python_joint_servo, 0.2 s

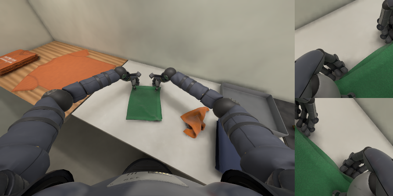R joints 60 22 -66 71 49 -57 37, 666 -60 18, -8 17 -98, 97 22 -4, 40, tips 16 20 124, 21 74 125, 4 76 125, -13 75 122, -28 77 110. L joints 69 26 -81 69 60 -49 39, 676 85 19, -8 -17 -98, -97 22 4, 42, tips 15 -19 124, 21 -76 125, 4 -77 125, -13 -74 122, -28 -76 109. Torso joints 662. Base. Head 0 52. Camera 126 0 567, 62 0 -78, 0 -100 0
right.servo_j([1.053, 0.381, -1.160, 1.247, 0.860, -0.996, 0.652])
right.gripper.move(0.040)
right.move_thumb(0.016, 0.020, 0.124)
right.move_index(0.021, 0.074, 0.125)
right.move_middle(0.004, 0.076, 0.125)
right.move_ring(-0.013, 0.075, 0.122)
right.move_little(-0.028, 0.077, 0.110)
left.servo_j([1.204, 0.453, -1.413, 1.211, 1.054, -0.850, 0.680])
left.gripper.move(0.042)
left.move_thumb(0.015, -0.019, 0.124)
left.move_index(0.021, -0.076, 0.125)
left.move_middle(0.004, -0.077, 0.125)
left.move_ring(-0.013, -0.074, 0.122)
left.move_little(-0.028, -0.076, 0.109)
torso.move(0.662)
base.move(0.000, 0.000, 0.000)
head.move(0.000, 0.901)

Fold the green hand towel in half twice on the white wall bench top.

right.servo_j([1.053, 0.383, -1.158, 1.246, 0.872, -1.006, 0.648])
right.gripper.move(0.000)
right.move_thumb(0.019, 0.056, 0.112)
right.move_index(0.020, 0.055, 0.120)
right.move_middle(0.004, 0.064, 0.122)
right.move_ring(-0.013, 0.069, 0.122)
right.move_little(-0.028, 0.071, 0.110)
left.servo_j([1.203, 0.455, -1.411, 1.211, 1.070, -0.861, 0.672])
left.gripper.move(0.036)
left.move_thumb(0.015, -0.023, 0.124)
left.move_index(0.021, -0.071, 0.125)
left.move_middle(0.004, -0.072, 0.125)
left.move_ring(-0.013, -0.070, 0.122)
left.move_little(-0.028, -0.073, 0.109)
